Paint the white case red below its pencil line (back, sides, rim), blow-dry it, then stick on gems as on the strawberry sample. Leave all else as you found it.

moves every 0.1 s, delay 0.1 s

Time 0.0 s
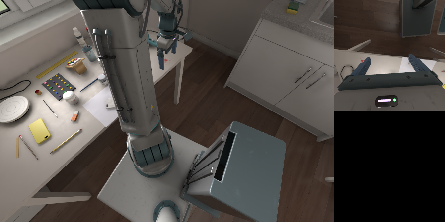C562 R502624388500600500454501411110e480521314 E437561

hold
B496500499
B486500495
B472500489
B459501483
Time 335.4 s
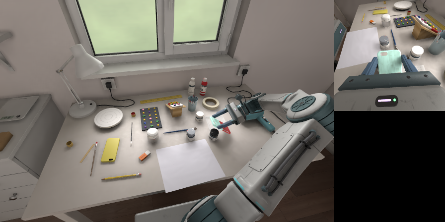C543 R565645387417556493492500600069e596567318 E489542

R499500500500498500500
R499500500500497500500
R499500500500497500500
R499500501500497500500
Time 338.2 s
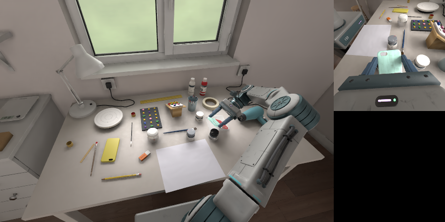C543 R563645388425556465457500590069e591576331 E489542

R500500500500496500500
R500500500500496500500
R500500501500496500500
R500500501500496500500
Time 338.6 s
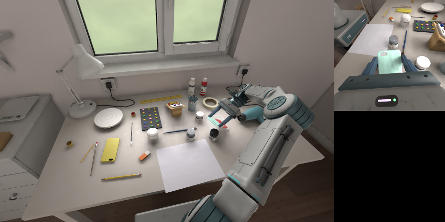C543 R563645389427556460452500588069e590578333 E489542

R500500501500496500500
R500500500500496500500
R500500500500496500500
R500500501500496500500
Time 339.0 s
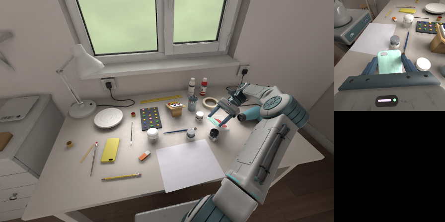C543 R563645389429556457448500585069e589579335 E489542

R500500501500496500500
R500500501500496500500
R500500500500497500500
R500500500500497500500
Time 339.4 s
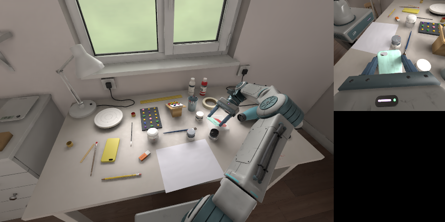C543 R563645389432556453443500582069e588580337 E489542

R500500501500497500500
R500500501500497500500
R500500500500497500500
R500500500500497500500
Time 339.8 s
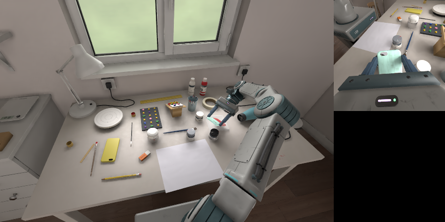C543 R563645390434556450439500580069e587581338 E489542

R500500501500497500500
R500500501500497500500
R500499500500497500500
R500499500500497500500
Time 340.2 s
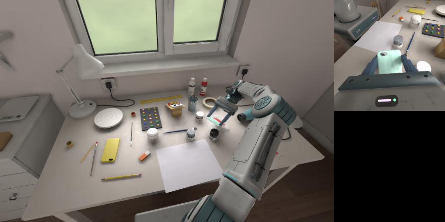C543 R563645390436556447436500577069e586583340 E489542

R500500501500497500500
hold
R501500500500498500500
R501500500500498500500
